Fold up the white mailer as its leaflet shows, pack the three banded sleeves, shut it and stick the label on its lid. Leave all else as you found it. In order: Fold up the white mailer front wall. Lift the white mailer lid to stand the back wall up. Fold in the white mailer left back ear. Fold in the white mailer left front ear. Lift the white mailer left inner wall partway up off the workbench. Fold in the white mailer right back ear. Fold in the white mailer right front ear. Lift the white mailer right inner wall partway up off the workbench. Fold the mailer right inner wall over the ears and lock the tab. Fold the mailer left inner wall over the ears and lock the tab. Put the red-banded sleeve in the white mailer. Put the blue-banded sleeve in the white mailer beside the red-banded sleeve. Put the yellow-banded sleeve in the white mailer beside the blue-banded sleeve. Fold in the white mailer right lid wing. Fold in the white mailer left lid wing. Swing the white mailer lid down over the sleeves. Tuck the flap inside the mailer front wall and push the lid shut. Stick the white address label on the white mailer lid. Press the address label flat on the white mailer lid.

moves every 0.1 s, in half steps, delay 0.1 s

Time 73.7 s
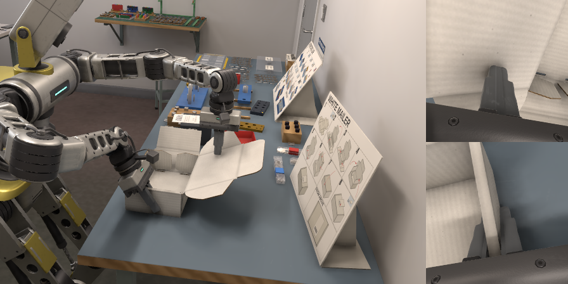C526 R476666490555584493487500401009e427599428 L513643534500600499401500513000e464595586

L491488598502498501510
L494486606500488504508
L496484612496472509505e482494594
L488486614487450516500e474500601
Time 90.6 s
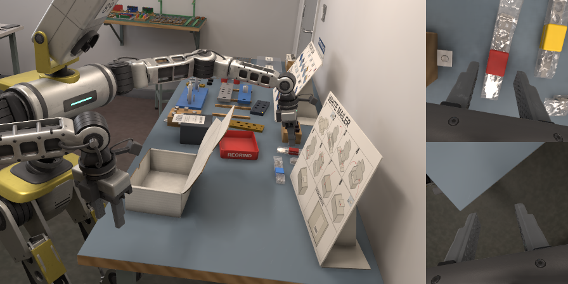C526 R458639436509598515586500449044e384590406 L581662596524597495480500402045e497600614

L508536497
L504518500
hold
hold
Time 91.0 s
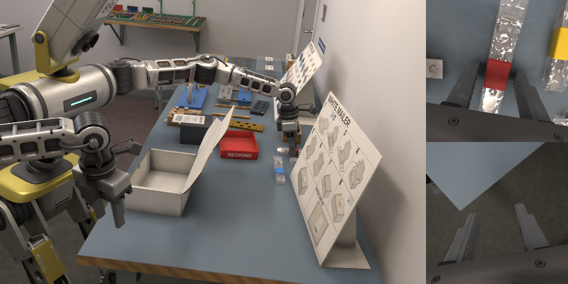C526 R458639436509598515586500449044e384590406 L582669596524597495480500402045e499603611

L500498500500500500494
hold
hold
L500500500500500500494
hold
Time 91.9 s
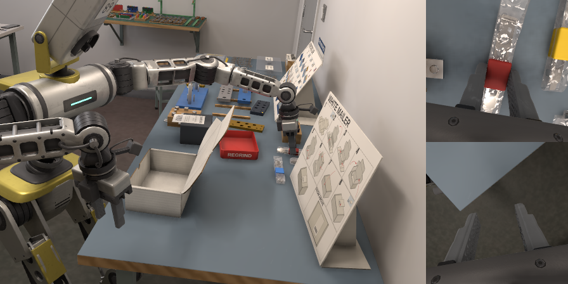C526 R458639436509598515586500449044e384590406 L582668596524597495480500402027e499603611

hold
hold
L500500500500500500494
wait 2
L493472501e493476510
L484442501e486466524
L462418499500506500500
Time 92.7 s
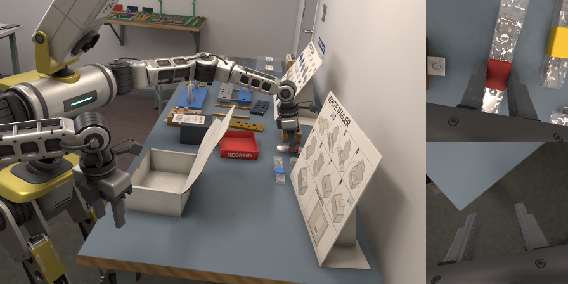C526 R458639436509598515586500449044e384590406 L582665596524597495480500402025e499602611

L446416496500518500500
L440434495500540500500
L444458492500560500500
L445472490501570503500
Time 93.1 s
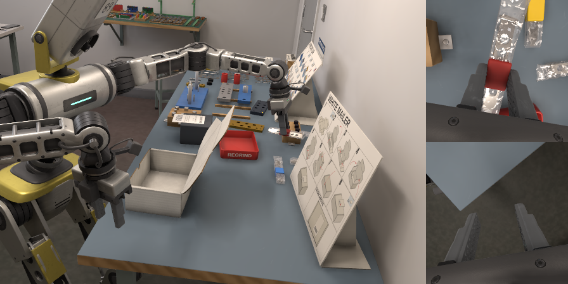C526 R458639436509598515586500449044e384590406 L569649595522597489455500411025e489597625

L442476487501572503500
L439478488500572500500
L441480488500572500500
L441480488499572502500
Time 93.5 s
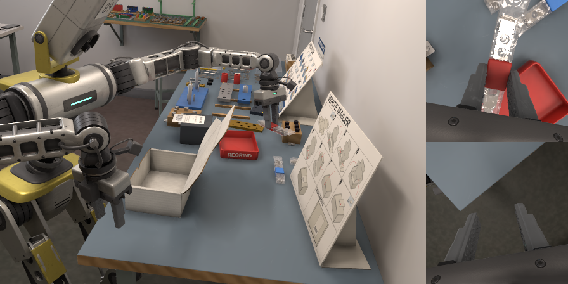C526 R458639436509598515586500449044e384590406 L558644593515597481420501441025e484598630

L441482488499572502500
L438482489500572500500
L435484492500568500500
L423484493500554500500
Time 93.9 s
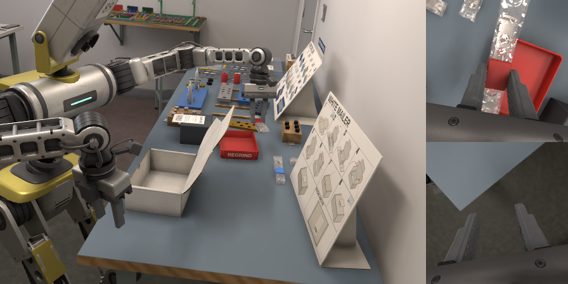C526 R458639436509598515586500449044e384590406 L545640590503597476401501490025e480600634

L406484496499538502500
L388486500499520502500
Re498500499 L377490504e430548541
L371494498e429554534
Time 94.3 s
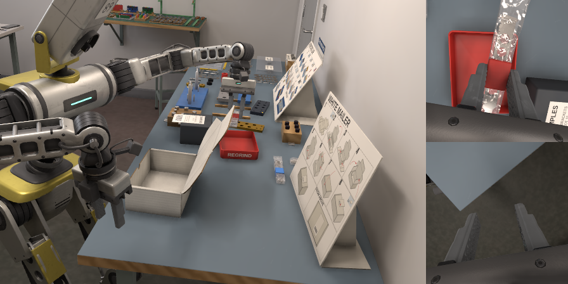C526 R458639436509598515586500449044e384590406 L524637590497597476401501514025e471605641

L377496483e439550523
L396498448e473522509
L421498411e513490496
L449500387e552460481
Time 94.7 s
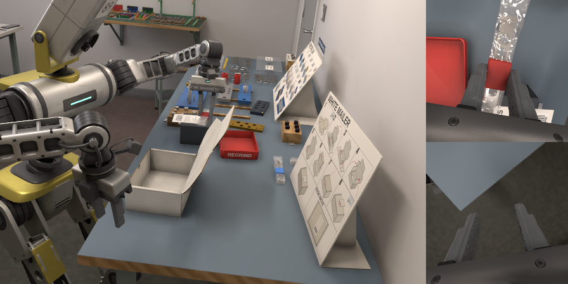C526 R458638436509598515586500449044e384590406 L500636583497597476401501514025e459614646

L468500377
L475502371
L476506369498498499500
L473512370499498493500e589424419
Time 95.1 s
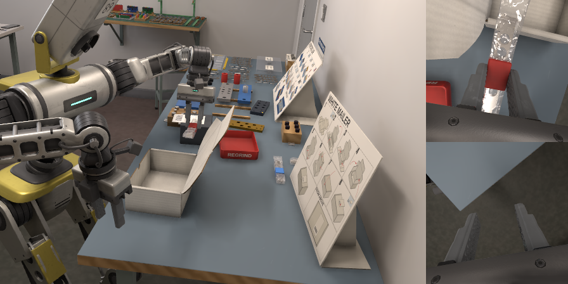C526 R458639436509598515586500449044e384590406 L493637557497597477401500514025e473603639

L470518371496498487500e581424404
L468522372496498482500
L465526377496500482500
L470522403496500487500
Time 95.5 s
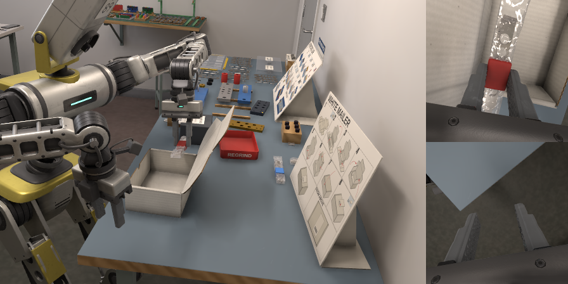C526 R458639436509598515586500449044e384590406 L486641528509597476402513514025e495584612

L479514431496500491500
L490508462496498496500
hold
hold
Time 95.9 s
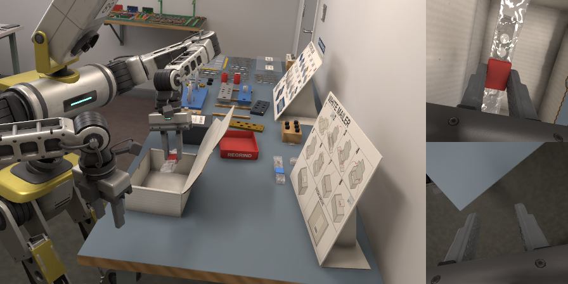C526 R458639436509598515586500449044e384590406 L483644519513596474402517513025e499581601

hold
L503516499
L506534501
L511554501e507516495
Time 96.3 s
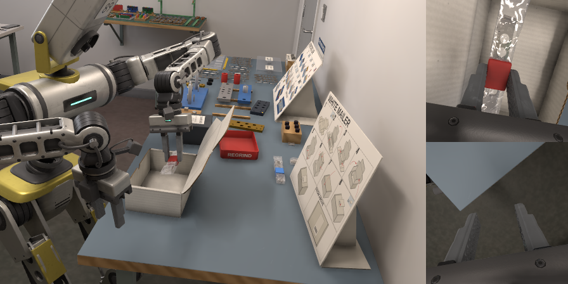C526 R458639436509598515586500449044e384590406 L483646518513596474402517513025e499582600

L512568499e511522492
L513572497e513534487
L513570497
L510556498
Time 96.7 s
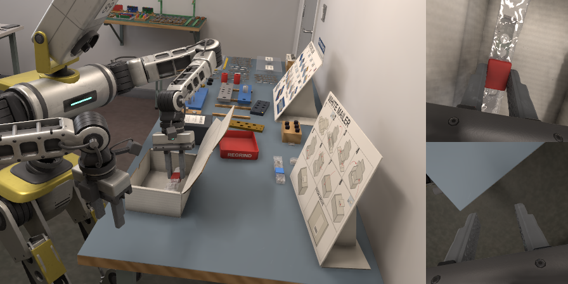C526 R458639436509598515586500449044e384590406 L486660518513596474402517513025e502587598

L506538501501500498510
L504520502501500498508
hold
hold
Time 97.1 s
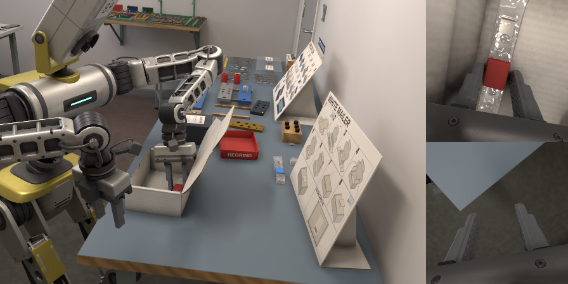C526 R458639436509598515586500449044e384590406 L487667518514596474402518513033e503592597

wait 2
L496468500
L493434501500500500505
L492402512e479454530
L493388528502500501504e470450547
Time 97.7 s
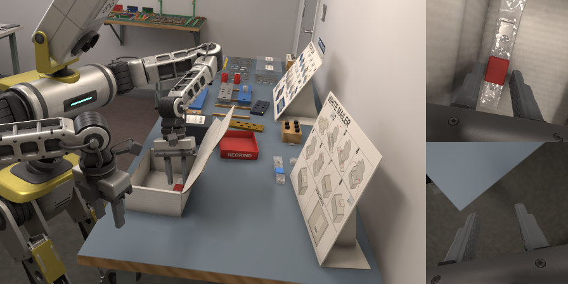C526 R458639436509598515586500449044e384590406 L486660518514596474402518513038e502589598

L502404564512500508500e461468565
L511434599526498515504
L519462623533498519500
L522478631534498517500
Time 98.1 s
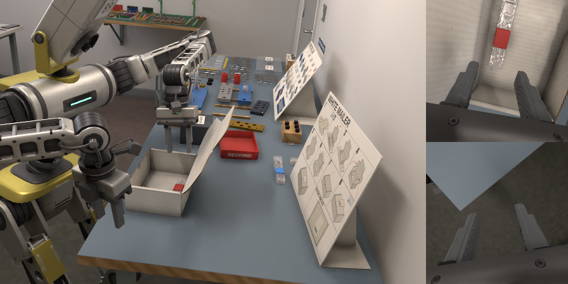C526 R458639436509598515586500449044e384590406 L487641531509598482402512514046e495583611

L522488634524498510500
L525494633513496502500
L531498634504496496500
L540502630504496493500
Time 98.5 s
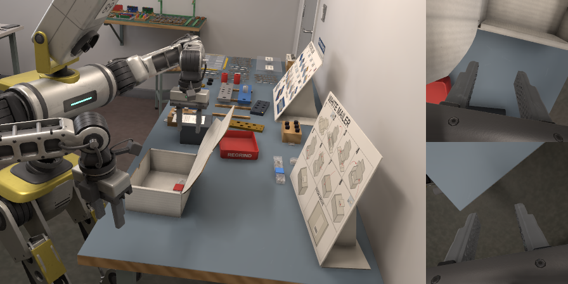C526 R458639436509598515586500449044e384590406 L491637559502600498401502513046e483593630

L570504602502496492500
L601504571502496492500
L624506533504496493500
L634506504502496492500
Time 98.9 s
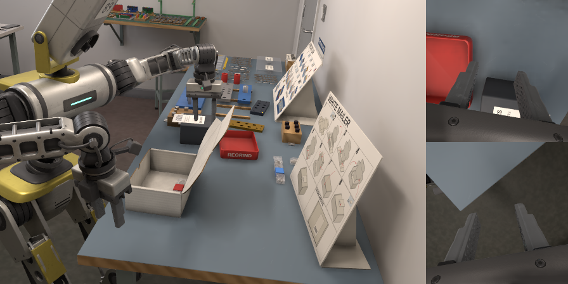C526 R458639436509598515586500449044e384590406 L505637580507600498401507510046e470605641

L638508488502496492500e555454458
L635510480502496492500e559450449
L630516464500496491500e563450436
L618528443500496491500
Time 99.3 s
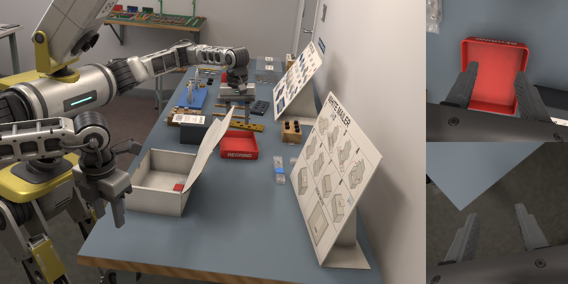C526 R458638436509598515586500449044e384590406 L533638579511599499401511508046e481597633

L602536421501496489500
L586542409500498491500
L564536420499498493500
L544528444501498494500
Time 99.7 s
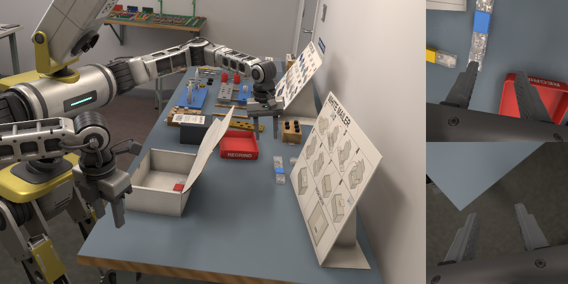C526 R458639436509598515586500449044e384590406 L555645563516599499401516506046e495590615

L523516471
hold
hold
hold
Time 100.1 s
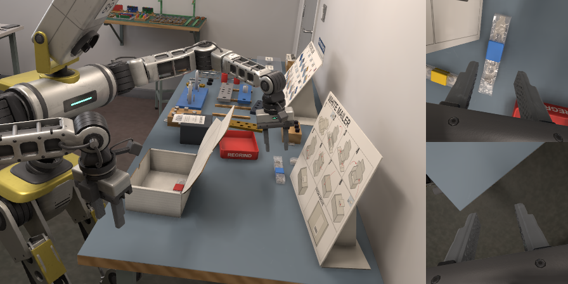C526 R458639436509598515586500449044e384590406 L560648556519598499402519505046e499591607

hold
L506512510
L510524521500498500500
L513542524
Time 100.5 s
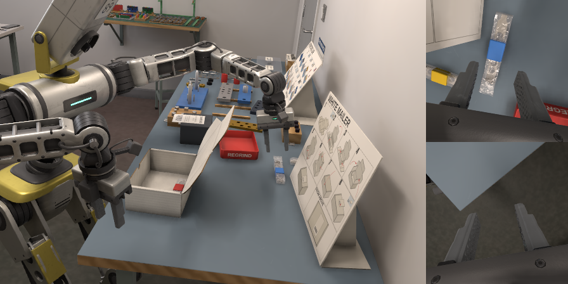C526 R458639436509598515586500449044e384590406 L561651558519598499402519504046e499592608

L515554519500498500500e502516501
L515562510e506516492
L514562503
L509552500
